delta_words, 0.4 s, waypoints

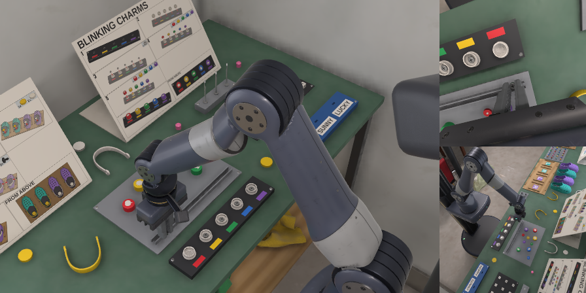R -122 1022 739, 0 100 -1, -62 -1 -78, 10. Base. Camera 1874, 0 71 70, 100 0 0

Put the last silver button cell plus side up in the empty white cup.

R right 52 down 5 near 37 tipright 1 close 4 B500500500
